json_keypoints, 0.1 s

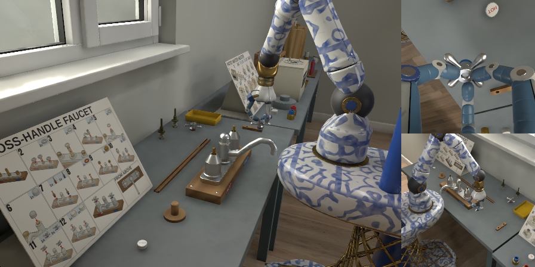R 351 -232 105, 1 -1 -100, 62 -79 2, 18, tips 0 -21 132, 13 7 132, -13 7 131. Base. Camera 127 1008 556, 33 -86 -38, -93 -37 5
{"arm": {"points": [349.3, -230.7, 224.6, 339.0, -217.2, 104.3, 362.2, -246.7, 104.9], "thumb": [0.0, -20.9, 132.0], "index": [12.7, 7.1, 131.6], "middle": [-13.0, 7.2, 131.5]}, "base": [0.0, 0.0, 0.000]}

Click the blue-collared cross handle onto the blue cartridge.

{"arm": {"points": [362.6, -202.6, 244.4, 353.7, -196.1, 124.4, 372.3, -208.9, 124.4], "thumb": [0.0, -11.9, 126.1], "index": [-0.3, 0.1, 121.6], "middle": [0.0, 0.2, 121.5]}, "base": [0.1, 0.0, 0.000]}
